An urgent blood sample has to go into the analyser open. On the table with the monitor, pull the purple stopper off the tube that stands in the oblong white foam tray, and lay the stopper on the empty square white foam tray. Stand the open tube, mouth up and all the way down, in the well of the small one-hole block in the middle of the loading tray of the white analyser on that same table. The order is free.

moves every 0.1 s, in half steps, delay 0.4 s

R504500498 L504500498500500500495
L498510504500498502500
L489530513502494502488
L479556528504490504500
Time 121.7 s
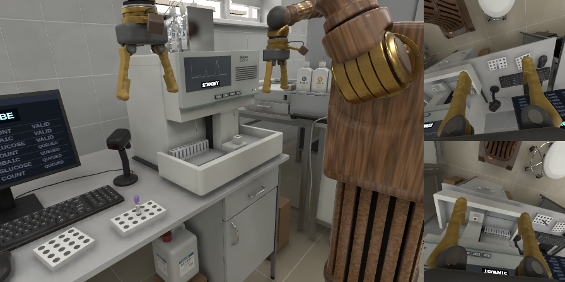C519 R552535463500600501430501428100e618464498 L468523376500600501430501429100e542442383

L468578539503488506492
L461594546503484508500
L458602552505482509491
L458606554505482509500e422578552
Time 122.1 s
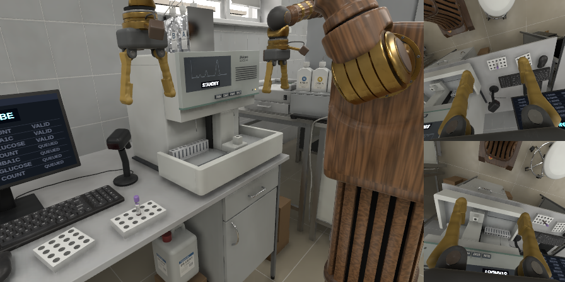C519 R552534463500600501430501428100e618465498 L466527379499600501432501427088e539443384

L456608554505482509492e424586553
L456608556505482509500e426592553
L456610556507482511492e429598549
L456610556507482511500
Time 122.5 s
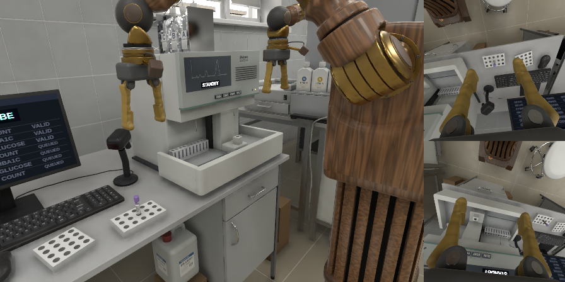C519 R552534463500600501430501428100e618464498 L459544387495600503439499420071e530451389

L456608554507480511491
L456608556505480509500
L456608556505482509494
L458604552505482509500
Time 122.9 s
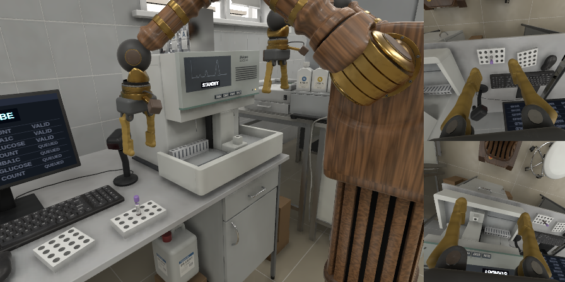C519 R552535463500600501430501428100e618465498 L451563397490599505448499415054e520462396

L463594546507484511497
L470578539505486509500
L477560530505490507500
L486536519504494504500
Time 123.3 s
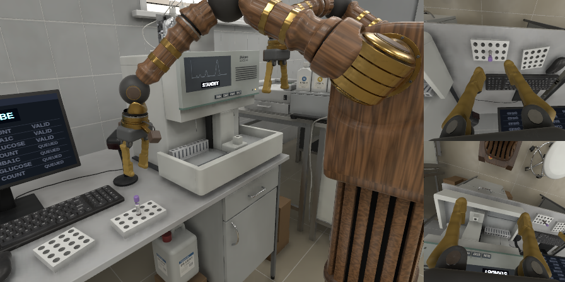C519 R552535463500600501430501428100e618465498 L443582407485599506458499409039e512478401

L495518508
hold
hold
L502496496
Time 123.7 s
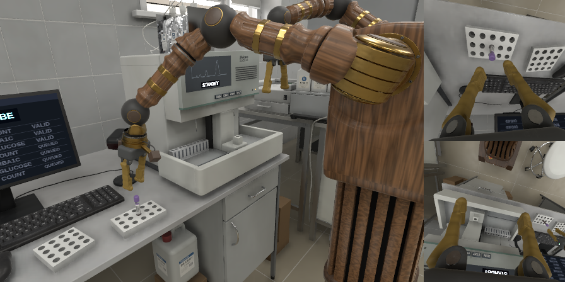C519 R552535463500600501430501428100e618465498 L438593413482598507464500407036e509489403

hold
hold
hold
hold
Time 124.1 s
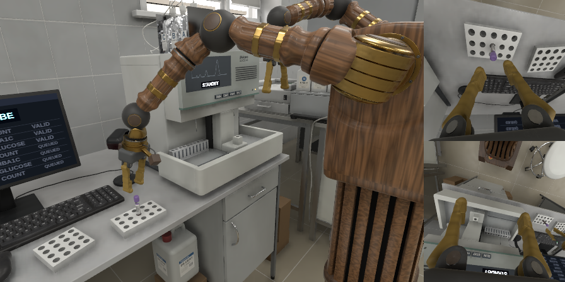C519 R552534463500600501430501428100e618465498 L438594413481598507464500407036e509490404

hold
L505496494
hold
hold
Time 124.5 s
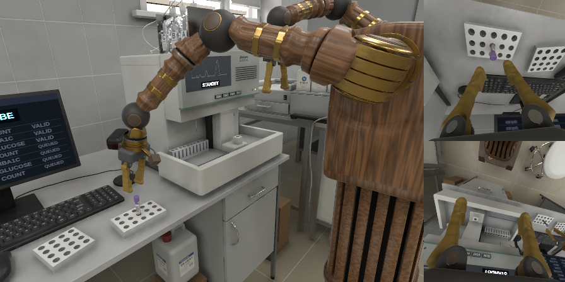C519 R552535463500600501430501428100e618465498 L438594413481598507464500407036e509490403

L503496494
hold
hold
hold
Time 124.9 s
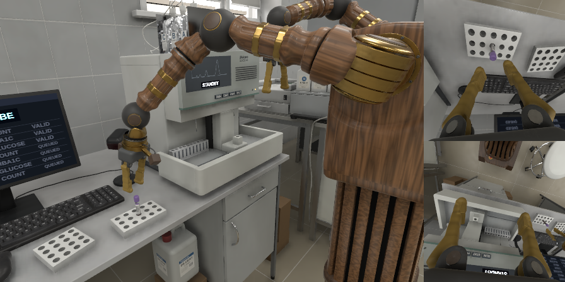C519 R552535462500600501430501428100e618465498 L438594413481598507464500407036e509489403

L502512496500498502497
L502528496500498502495
L502540496
L503542494
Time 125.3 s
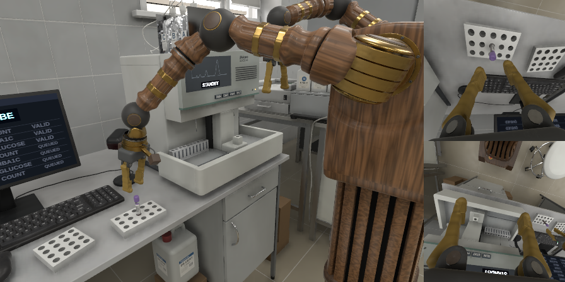C519 R552535462500600501430501428100e618465498 L438594413481598507464500407036e509489403

L503538494
L502530496
L504518496
hold
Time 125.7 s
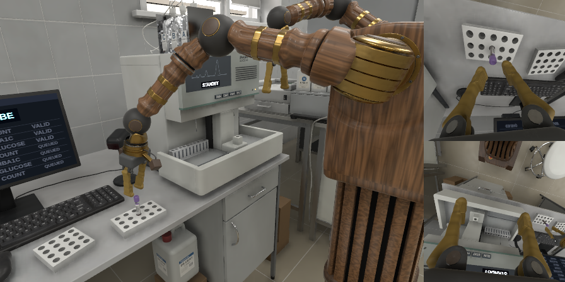C519 R552535463500600501430501428100e618465498 L437600413480598507465500406031e507494403

L503500494
L503498494500500500469
hold
hold
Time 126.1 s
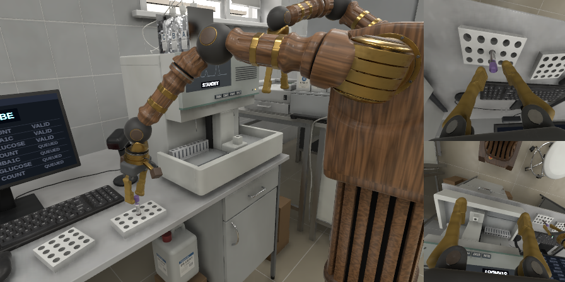C519 R552535463500600501430501428100e618465498 L437604413480598507465500406031e506497403

hold
hold
hold
hold
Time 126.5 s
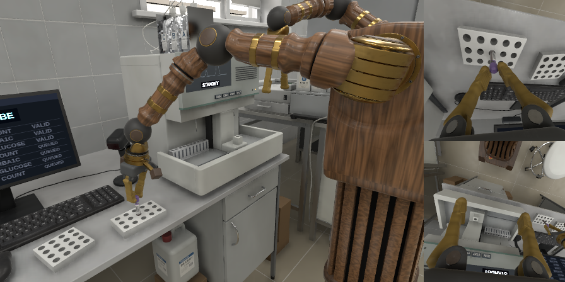C519 R552535463500600501430501428100e618465498 L437604413481598507465500406014e506497403

hold
R489508493503496506496 L504474496e505522515
R475520487507492513489 L504448496e511500515
R458534482510486521500 L512416503e520474520
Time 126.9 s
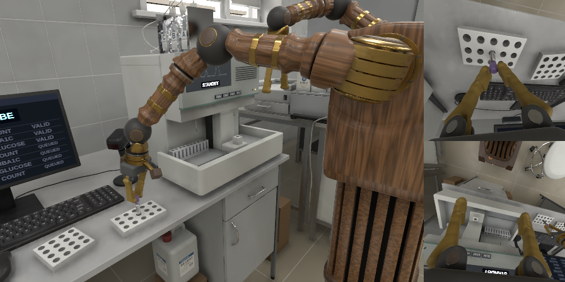C519 R552535463500600501430501428100e618465498 L437604413481598507465499406013e506497403

R444542476513482527492 L525398513502498500500e531458527
R434548475515478532500 L545396529500496500500
R430552473516478536493 L568404543500496500500
R428554473516476536500 L583414555500494500500
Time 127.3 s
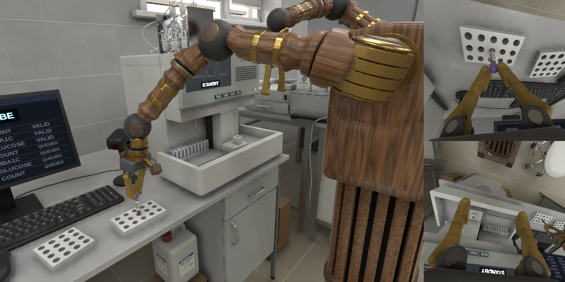C519 R548537461495600504433499426089e616465497 L438598413480598507465500406013e508492404

R429554471516476538493 L590420560
R427552470518476538500 L594428564500494500500
R427552470518478538492 L598438566500494498500
R429552471516478536500 L603454571500494498500e579486550
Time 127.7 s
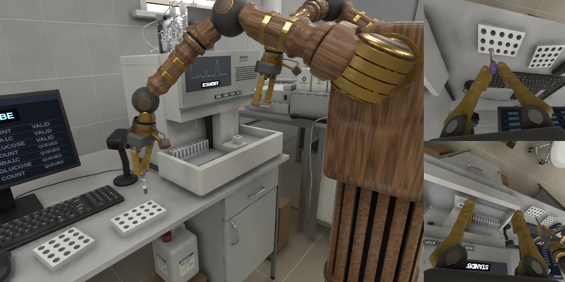C519 R536546458475596511444495418074e609467492 L447581420480598507467500406013e519477410

R433550471515478534500 L602468569500494498500e563488535
R454534477511484525500 L575480550e525492511
R477518486507490515500 Le485498488
Le458504476
